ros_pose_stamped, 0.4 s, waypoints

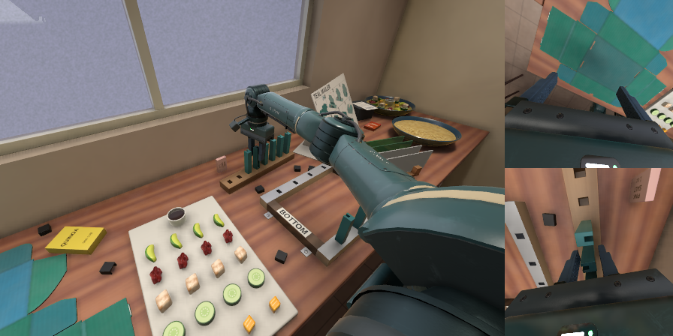R 597 -442 84, 0 1 -100, 98 18 0, 35. L 340 418 216, 0 0 -100, 30 -95 0, 110. Base. Camera 99 -52 489, 65 -48 -59, -60 -80 0
right_pose: {position: {x: 0.5970, y: -0.4421, z: 0.0842}, orientation: {x: -0.640, y: -0.769, z: -0.001, w: 0.003}}
right_gripper: {position: 0.0348}
left_pose: {position: {x: 0.3405, y: 0.4179, z: 0.2161}, orientation: {x: -0.988, y: -0.153, z: 0.000, w: 0.000}}
left_gripper: {position: 0.1100}
base: {forward: 0.0000, left: 0.0000, turn_left: 0.000}

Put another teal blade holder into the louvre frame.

right_pose: {position: {x: 0.5969, y: -0.4421, z: 0.0812}, orientation: {x: -0.640, y: -0.769, z: -0.001, w: 0.002}}
right_gripper: {position: 0.0000}
left_pose: {position: {x: 0.3404, y: 0.4179, z: 0.2160}, orientation: {x: -0.988, y: -0.153, z: 0.000, w: 0.000}}
